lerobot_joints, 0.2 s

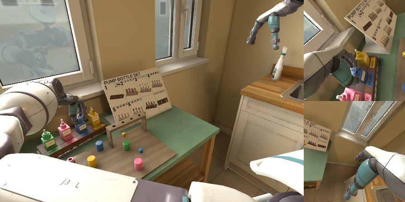R joints 127 53 -54 104 -105 105 -136, 706 -281 1320, 0 0 -100, 100 0 0, 119, tips 21 -14 152, 30 130 154, 6 130 155. L joints 129 67 -104 71 106 -47 -19, 852 593 970, 4 0 -100, -95 30 -4, 35, tips 21 -29 153, 34 -84 155, 8 -84 154. Torso joints 396. Base. Camera 36 400 1455, 86 -21 -46, -24 -97 -2
{"right_j1.pos": 127.4, "right_j2.pos": 52.6, "right_j3.pos": -53.7, "right_j4.pos": 104.1, "right_j5.pos": -104.8, "right_j6.pos": 105.2, "right_j7.pos": -136.2, "right_grip.pos": 100, "right_thumb_x.pos": 21.3, "right_thumb_y.pos": -13.6, "right_thumb_z.pos": 151.9, "right_index_x.pos": 30.0, "right_index_y.pos": 129.6, "right_index_z.pos": 153.6, "right_middle_x.pos": 5.7, "right_middle_y.pos": 130.3, "right_middle_z.pos": 154.5, "left_j1.pos": 128.7, "left_j2.pos": 67.2, "left_j3.pos": -103.7, "left_j4.pos": 71.3, "left_j5.pos": 105.9, "left_j6.pos": -47.3, "left_j7.pos": -18.5, "left_grip.pos": 29, "left_thumb_x.pos": 20.7, "left_thumb_y.pos": -29.1, "left_thumb_z.pos": 153.4, "left_index_x.pos": 34.0, "left_index_y.pos": -84.2, "left_index_z.pos": 154.7, "left_middle_x.pos": 8.3, "left_middle_y.pos": -84.2, "left_middle_z.pos": 154.0, "t1.pos": 395.7, "forward.pos": 0.0, "left.pos": 0.0, "turn_left.pos": 0.0}

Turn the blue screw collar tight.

{"right_j1.pos": 127.3, "right_j2.pos": 52.6, "right_j3.pos": -53.7, "right_j4.pos": 104.1, "right_j5.pos": -104.7, "right_j6.pos": 105.2, "right_j7.pos": -136.2, "right_grip.pos": 100, "right_thumb_x.pos": 21.2, "right_thumb_y.pos": -13.5, "right_thumb_z.pos": 151.9, "right_index_x.pos": 30.0, "right_index_y.pos": 129.5, "right_index_z.pos": 153.6, "right_middle_x.pos": 5.7, "right_middle_y.pos": 130.2, "right_middle_z.pos": 154.5, "left_j1.pos": 131.5, "left_j2.pos": 68.2, "left_j3.pos": -107.1, "left_j4.pos": 76.5, "left_j5.pos": 92.5, "left_j6.pos": -45.2, "left_j7.pos": 3.8, "left_grip.pos": 38, "left_thumb_x.pos": 21.3, "left_thumb_y.pos": -24.8, "left_thumb_z.pos": 153.4, "left_index_x.pos": 34.0, "left_index_y.pos": -90.0, "left_index_z.pos": 154.8, "left_middle_x.pos": 8.3, "left_middle_y.pos": -89.8, "left_middle_z.pos": 154.0, "t1.pos": 395.7, "forward.pos": 0.0, "left.pos": 0.1, "turn_left.pos": 0.0}
